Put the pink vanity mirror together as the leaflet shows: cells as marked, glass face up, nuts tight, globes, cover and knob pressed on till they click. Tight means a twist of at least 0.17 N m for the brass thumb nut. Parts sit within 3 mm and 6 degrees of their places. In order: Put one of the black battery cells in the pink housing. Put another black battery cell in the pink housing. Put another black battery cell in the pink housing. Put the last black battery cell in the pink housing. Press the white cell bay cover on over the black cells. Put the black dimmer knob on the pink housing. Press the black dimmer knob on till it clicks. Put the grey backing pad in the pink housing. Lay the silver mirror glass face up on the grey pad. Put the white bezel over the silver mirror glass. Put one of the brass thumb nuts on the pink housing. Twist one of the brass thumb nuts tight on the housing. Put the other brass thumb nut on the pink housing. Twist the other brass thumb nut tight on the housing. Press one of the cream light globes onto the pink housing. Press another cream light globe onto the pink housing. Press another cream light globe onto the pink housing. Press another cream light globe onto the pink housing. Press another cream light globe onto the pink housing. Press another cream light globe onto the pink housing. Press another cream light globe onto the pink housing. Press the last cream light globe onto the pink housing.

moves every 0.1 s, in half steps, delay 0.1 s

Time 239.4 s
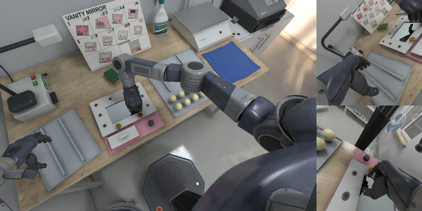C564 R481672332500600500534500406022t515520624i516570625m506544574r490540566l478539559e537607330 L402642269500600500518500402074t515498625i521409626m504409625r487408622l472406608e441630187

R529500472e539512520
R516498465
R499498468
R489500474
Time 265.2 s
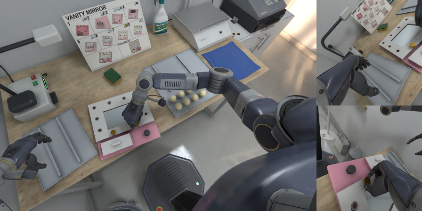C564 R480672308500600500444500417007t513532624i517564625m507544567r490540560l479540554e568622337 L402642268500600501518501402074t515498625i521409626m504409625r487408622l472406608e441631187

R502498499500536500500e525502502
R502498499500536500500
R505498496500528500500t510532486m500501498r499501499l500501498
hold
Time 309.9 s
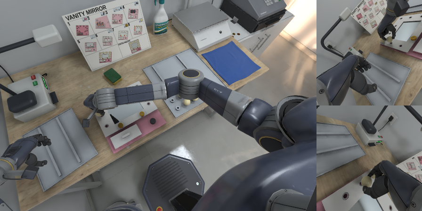C564 R434663319500600501412500547018t515523624i515568625m507545562r490543555l478542551e535612326 L402642268500600500517500401052t515486624i520421625m504419626r487419622l472418609e441631188

R500516500
R502518499
R504516498
R502514499
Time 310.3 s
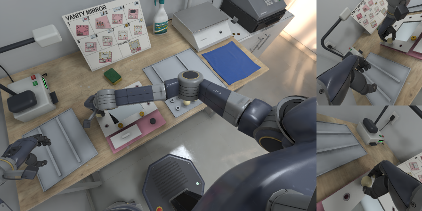C564 R434667319500600500411500546018t515523624i515567625m507545562r490543555l478542551e535613325 L402642268500600500517500401052t515486624i520421625m504419626r487419622l472418609e441631188

R502510499
R504514498
R502518499
R503522501
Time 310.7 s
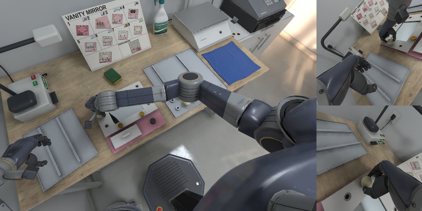C564 R433669319499600500411500546019t515523624i515567625m507545562r490543555l478542551e535614324 L402642268500600501517500401052t515486624i520421625m504419626r487419622l472418609e441631188

R503526501
R503526501
hold
R504524500
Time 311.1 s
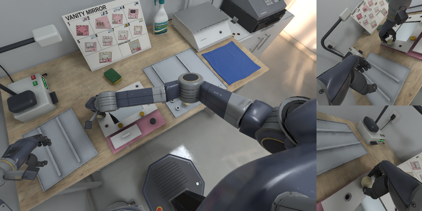C564 R433669319499600500411499546019t514522624i515567625m507545562r490543555l478542551e534615324 L403642268500600501517501401052t515486624i520421625m504419626r487419622l472418609e441631188

R504516500
R504508500
R504502498
R504496498
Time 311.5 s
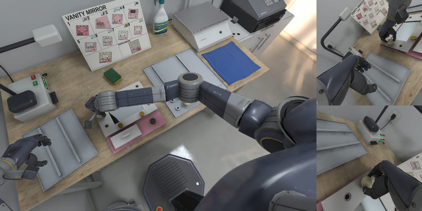C564 R433669319500600500411500546019t514522624i515567625m507545562r490543555l478542551e534615324 L402643268500600500517500401052t515486624i520421625m504419626r487419622l472418609e441631188

hold
Ri504478492
hold
hold
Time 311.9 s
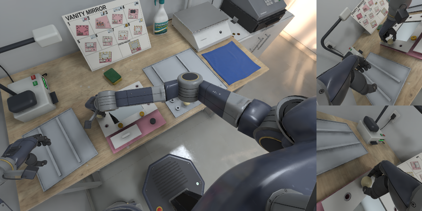C564 R433669319500600500411500546019t515522624i515567625m507545562r490543555l478542551e535615324 L402642268500600500517500401052t515486624i520421625m504419626r487419622l472418609e441631188

R504496498t502518496i503483495
R504494498t500506499i500494499
R502494499t500499500i500501500
R504490500t500498500i500502500
R516474502t500497500i500503500
R532462508t500496500i500504500e522486526
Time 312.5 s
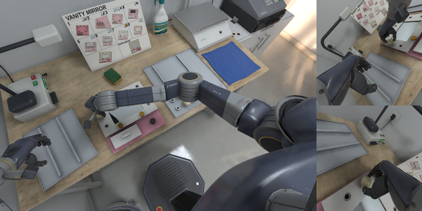C564 R434668319500600500411500546021t515521624i515569626m507545562r490543555l478542551e535614324 L402642268500600500517500401052t515486624i520421625m504419626r487419622l472418609e441631188

R566470522500502500500t500494500i500508500m500499505r500498504l500499504e552498541
R600486531t500496500i500507500m500498507l500499503e586518548
R617496535t500498500m500499508r500498507l501498505e604526545
R620498536m499500506r500499504l500500503e609524536
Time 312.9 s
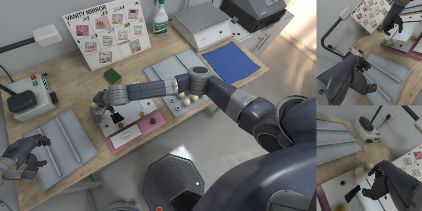C564 R447662323499600500412499547030t515515624i515576626m507544567r490542559l478541553e547615333 L402643268500600501517500401052t515486624i520421625m504419626r487419622l472418609e441631188

R620498536m499500505l500500503e611522526
R618498537m500500503r500500502l500500502e614518517
R617498535r500500502e615514505
R619498534r500500502l501500501e618510496
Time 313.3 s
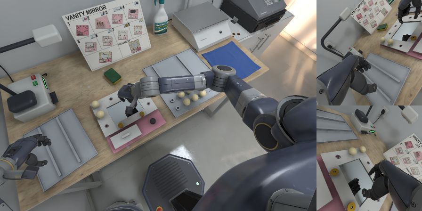C564 R473661331499600500412499547031t515515624i515578626m506543574r490541563l478540557e573620339 L402642268500600501517500401052t515486624i520421625m504419626r487419622l472418609e441631188

R620500536499502498500r500500502l501500501e618508487
R618500537e618502476
R618498537l500499501e619496467
R618498537e616490457
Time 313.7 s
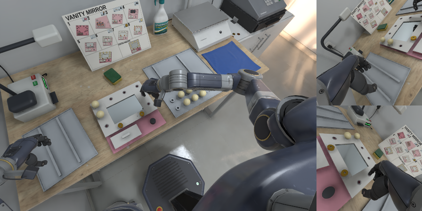C564 R498661339499600500412499548031t515515624i515578626m506544574r490540566l479540559e600622335 L402642268500600501517500401052t515486624i520421625m504419626r487419622l472418609e441631188

R617498535e611484448
R615498536e603478441
R603500532e586478442
R587502526e565480448
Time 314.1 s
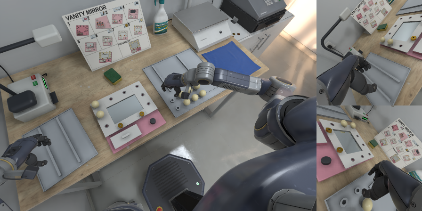C564 R524660347499600500412499548031t515515624i515578626m506544574r490540566l478539559e625619323 L402642268500600500517500401052t515486624i520421625m504419626r487419622l472418609e441631188

R559510516500502500500e540490461
R533518510
R513512505
R504504500
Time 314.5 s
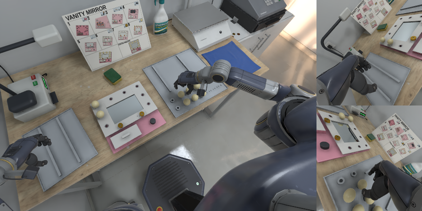C564 R538663351499600500413499549031t515515624i515578626m506544574r490540566l478539559e635617314 L402642268500600500517500401052t515486624i520421625m504419626r487419622l472418609e441631188

hold
hold
R502518499501498497500
R502536499
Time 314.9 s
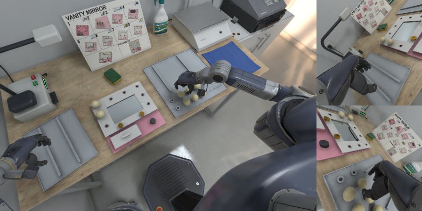C564 R538663352499600500413499549031t515515624i515578626m506544574r490540566l478539559e635617313 L402642269500600500517500401052t515486624i520421625m504419626r487419622l472418609e441631188

R502538499
R502528499
R501514497
R501504497
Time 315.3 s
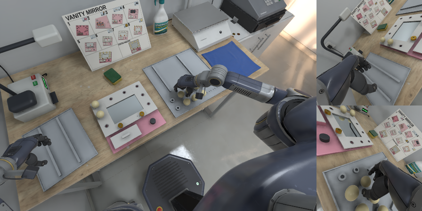C564 R538671352501600500412500548031t515515624i515578626m506544574r490540566l478539559e634620312 L402642269500600500517500401052t515486624i520421625m504419626r487419622l472418609e441631188

hold
hold
Rt500505500i500494500
hold
Rt500505500i500494500
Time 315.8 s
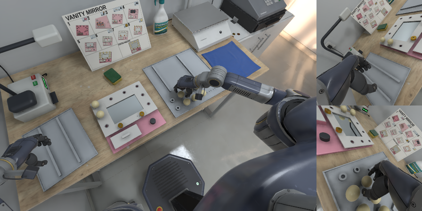C564 R538671352501600500412500548027t515517624i515575626m506544574r490540566l478539559e634620312 L402642269500600500517500401052t515486624i520421625m504419626r487419622l472418609e441631188

Rt500505500i500494500
Ri500494500
Rt500504500i500498500
Rt501504499i501494499
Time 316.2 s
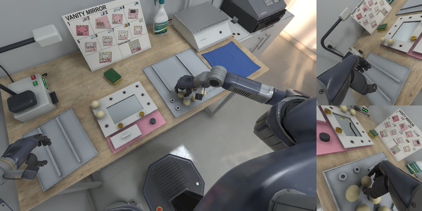C564 R538671352501600500412500548020t515522625i515570626m506544574r490540566l478539559e634620312 L402642268500600500517500401052t515486624i520421625m504419626r487419622l472418609e441631188

Rt501513497i502485496m500500498r500500498l501501498
Rt502520495i503477493m500500497r500500497
Rt502522494i503476492m500500497r500500497l501500497
Rt502523493i504476492m500500497r500500497l500500498
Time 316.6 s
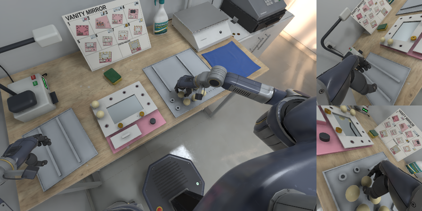C564 R538671352500600501412500548017t515523624i515568625m507544572r490541564l479540557e634620312 L402642269500600500517500401052t515486624i520421625m504419626r487419622l472418609e441631188

Rm500500497r500500497l500500498
R504488498m500500497r500500497l500500498
R502468499m500500497r500500497l501501498
R487450490
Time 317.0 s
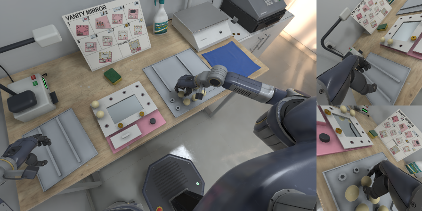C564 R538669352500600501412500548017t515524624i516568626m507544568r490540560l479540555e635620312 L402642269500600500517500401052t515486624i520421625m504419626r487419622l472418609e441631188

R462442477m500500497r500501497l500501498e477482542
R433452465e452492560
R409478456e425512564
R397496448m500501498r499501499l500501499e408524561
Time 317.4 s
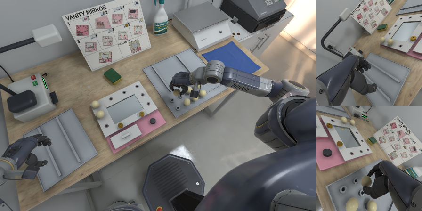C564 R527659346501600501412500548017t515524624i517568626m507544565r490541557l479541552e629617320 L402642268500600500517500401052t515486624i520421625m504419626r487419622l472418609e441631188

R397500446e398522557
R398500445e392518548
R399500447501498502500t503522494r500501499l500500499e386514538
R399498447e382508529
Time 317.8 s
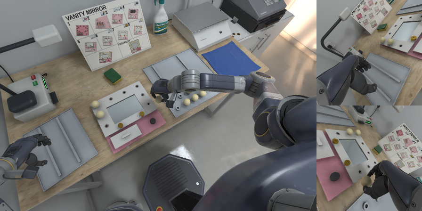C564 R504659335501600500412501548017t515524624i517568626m507545563r490542556l478542551e607622333 L402642269500600500517500401052t515486624i520421625m504419626r487419622l472418609e441631188

R398500445e380504521
R398500445e380498510
R399500447e383494500
R399500447e383490491
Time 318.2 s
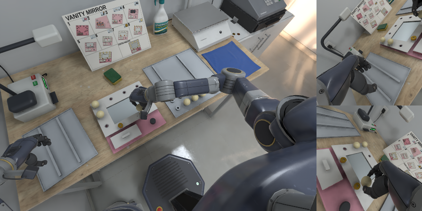C564 R481659324501600500412500547017t515524624i517568626m507545563r490543556l478542551e580622338 L402642268500600500517500401052t515486624i520421625m504419626r487419622l472418609e441631188

R399500447e388486482
R400498449e393484474
R405498451e401482466
R416500455499498503500e418482465
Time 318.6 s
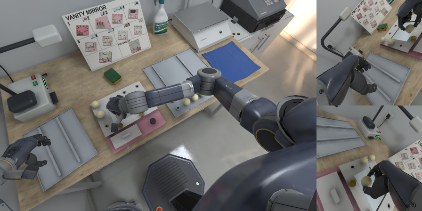C564 R458660312501600500412501547017t515524624i517568626m507545563r490543556l478542551e555619334 L402643268500600500517500401052t515486624i520421625m504419626r487419622l472418609e441631188

R432502464e434484467
R452510475t504523494r500501500
R475516487
R490514496
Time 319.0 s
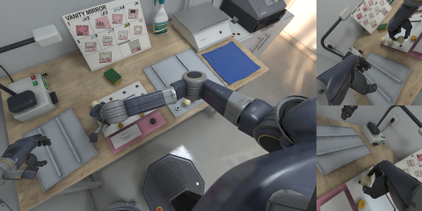C564 R443662305500600500412501547017t516524624i517568626m507545563r490543556l478542551e539616327 L402643268500600500517500401052t515486624i520421625m504419626r487419622l472418609e441631188

R499508498
hold
hold
hold
hold
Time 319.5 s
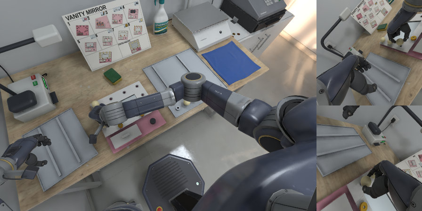C564 R443663305500600500412500547017t517524624i517568626m507545563r490543556l478542551e538617326 L402643268500600500517500401052t515486624i520421625m504419626r487419622l472418609e441631188

hold
R504498500
hold
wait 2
R501504502503500497500
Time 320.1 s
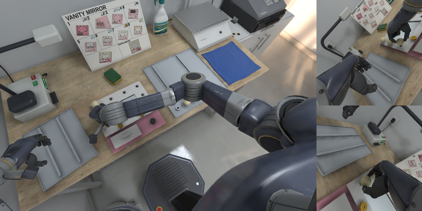C564 R443663305500600500412500547017t517524624i517568626m507545563r490543556l478542551e539617326 L402643268500600500517500401052t515486624i520421625m504419626r487419622l472418609e441631188

R501512502506500493500
R500516500505500496500
R502516499
R504514498
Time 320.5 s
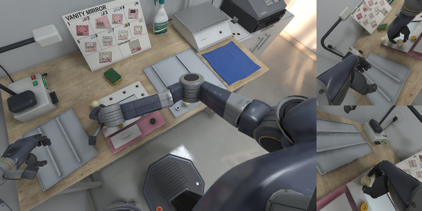C564 R442666305503600503412501547017t517524624i517568626m507545563r490543556l478542551e537617325 L402643268500600500517500401052t515486624i520421625m504419626r487419622l472418609e441631188

R504510498
R502510499
R502514499
R504518500
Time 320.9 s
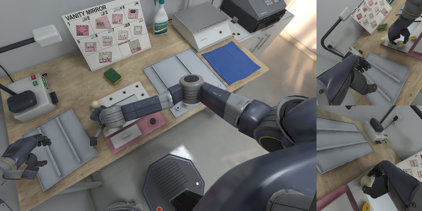C564 R442668305503600503412501547018t517523624i516567626m507545563r490543556l478542551e537618324 L402642268500600500517500401052t515486624i520421625m504419626r487419622l472418609e441631188

R504522500
R503524501
R503524501t501523493
R504524500
hold
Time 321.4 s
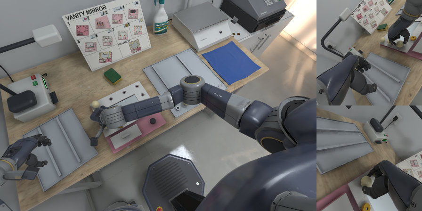C564 R442669305502600503412501547018t516522624i516567625m507545563r490543556l478542551e537619324 L403642268500600501517501401052t515486624i520421625m504419626r487419622l472418609e441631188

R504514500
R506506499
R504500500
R504494500e497490503
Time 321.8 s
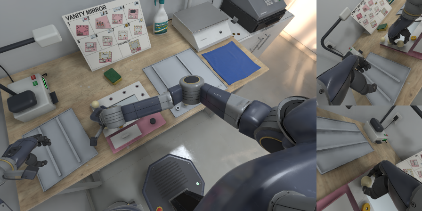C564 R442669305503600503412501547018t516522624i516567625m507545563r490543556l478542551e537619324 L402643268500600500517500401052t515486624i520421625m504419626r487419622l472418609e441631188

hold
hold
hold
R504494500t501512498i501488497
R504492500t500499500i500499500
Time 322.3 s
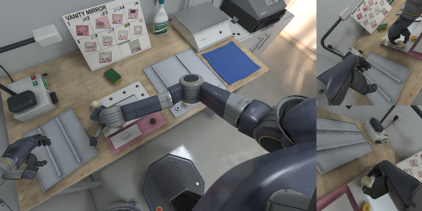C564 R442668305503600503412501547018t516523624i517567625m507545563r490543556l478542551e537617324 L402642268500600500517500401052t515486624i520421625m504419626r487419622l472418609e441631188

Rt500498500i500501500
R506490499t499497500i500502500
R516478502t500496500i500504500
R531464506t500493500i500509500m500499503r500499502l500499501
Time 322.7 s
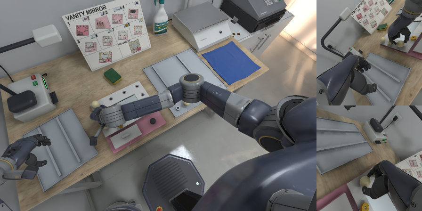C564 R443667306503600503412501547021t516521624i516569626m507545563r490543556l478542551e537617325 L402642268500600500517500401052t515486624i520421625m504419626r487419622l472418609e441631188

R565472520t499495500i499508500m500500506r500500504l501497503
R597486533t499498500m500500506r500499504l501498505e584516545
R614494538498502501500m500500506r500497504e601520544
R619496539m500499505r500497504l500500502e610522534
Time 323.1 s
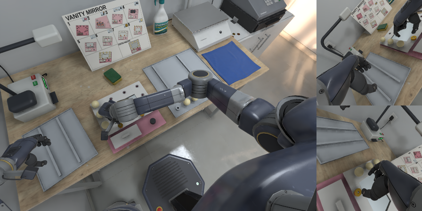C564 R456662310502600503412501547031t515515624i516577626m507544568r490543559l479539554e549619332 L402643268500600501517500401052t515486624i520421625m504419626r487419622l472418609e441631188

R618498537r500499505l500501503e616522522
R615500536500500500500m500500502e621516514
R616500538r500500502l500500502e625512503
R616498538497500499500r500500501e629506493
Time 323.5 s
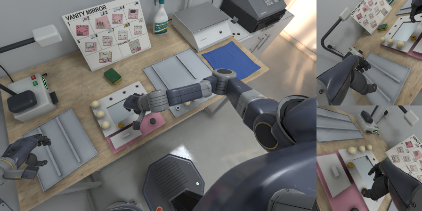C564 R481661318501600502412500548030t515515624i515578626m507543573r490540565l478540558e575623337 L402642268500600500517500401052t515486624i520421625m504419626r487419622l472418609e441631188

R616498538l500500501e634498482
R617500539l501500501e635490471
R617500539500500500500e636482457
R616498538e632472444
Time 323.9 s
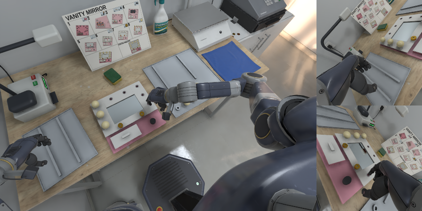C564 R506661327501600501412500548030t515515624i515578626m507544574r490540566l478540559e605623333 L402643268500600501517500401052t515486624i520421625m504419626r487419622l472418609e441631188

R616498538498502501500e625460431
R613498536
R601500533
R583502527
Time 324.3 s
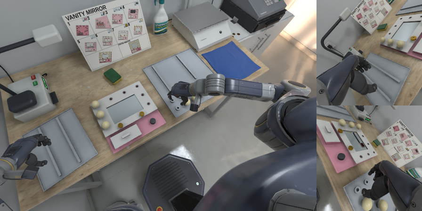C564 R532660335500600501413499549030t515515624i515578626m507544574r490540566l479540559e633615317 L402642268500600500517500401052t515486624i520421625m504419626r487419622l472418609e441631188

R558510519
R533518512
R515514504
hold
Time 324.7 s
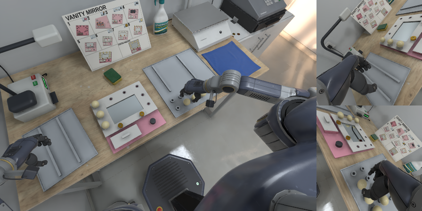C564 R545662340500600501413499549030t515515624i515578626m507544574r490540566l479540559e644609306 L402642268500600500517500401052t515486624i520421625m504419626r487419622l472418609e441631188

hold
hold
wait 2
R499500498
hold
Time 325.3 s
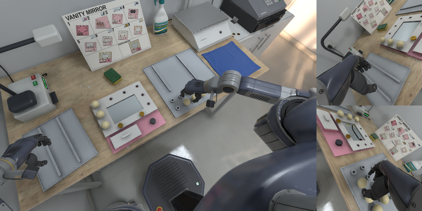C564 R545663340500600501413500549030t515515624i515578626m507544574r490540566l479540559e644609305 L402642268500600500517500401052t515486624i520421625m504419626r487419622l472418609e441631188

hold
hold
R502518499498500501500
R502536499
R502536499
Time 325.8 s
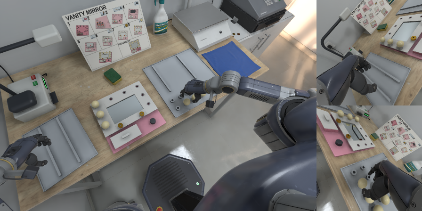C564 R545665340500600500413500549030t515515624i515578626m507544574r490540566l479540559e644610305 L402642268500600500517500401052t515486624i520421625m504419626r487419622l472418609e441631188

R502528499
R501516497
hold
hold
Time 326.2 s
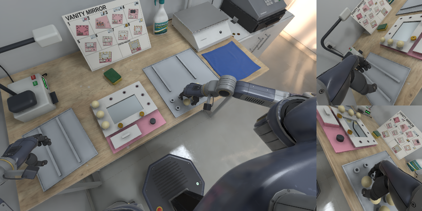C564 R545671340500600500413500549030t515515624i515578626m507544574r490540566l479540559e643614304 L402642269500600500517500401052t515486624i520421625m504419626r487419622l472418609e441631188

hold
R502498499t500505500i500495500
hold
Rt500505500i500495500
Rt500504500i500495500
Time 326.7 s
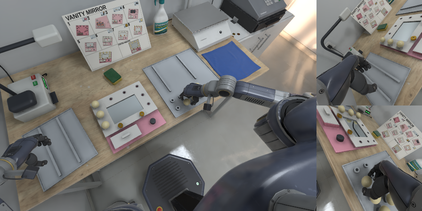C564 R545671340500600500413500549024t515519624i515573626m507544574r490540566l479540559e643614304 L402642269500600500517500401052t515486624i520421625m504419626r487419622l472418609e441631188

Rt500504500i500494500
Rt500504500i500494500
Rt500501500i500498500
Rt501509498i501490497m500500499r500500499l500500499
Rt501518495i502482494m500500497r500500497l500500497
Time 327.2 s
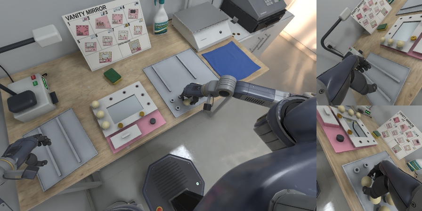C564 R545671340500600500413500549020t515522625i515569626m507544574r490540566l479540559e643614304 L402642268500600500517500401052t515486624i520421625m504419626r487419622l472418609e441631188

Rt502523493i503477492
Rm500500497r500500497l501500498
Rt502523494m500500497r500500497l501501498
R499488498i504477493m500500497r500500497l501501498
